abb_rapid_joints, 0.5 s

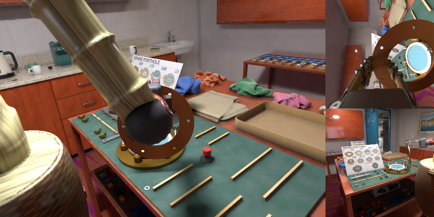R joints 49 -24 90 82 74 89 -59, 446 -71 271, 57 80 -17, -10 -14 -99, 45. Torso joints 259. Base. Camera 109 -586 487, 53 75 -40, 79 -61 -8
MoveAbsJ [49.1,-23.5,89.7,81.9,73.5,88.8,-59.3], vmax, fine, tool0;
g_MoveTo 45.1;
Set_torso [259.4];
Set_base [0.0,0.0,0.0];

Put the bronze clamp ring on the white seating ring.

MoveAbsJ [46.2,-23.3,89.5,82.1,70.9,90.0,-59.9], vmax, fine, tool0;
g_MoveTo 35.5;
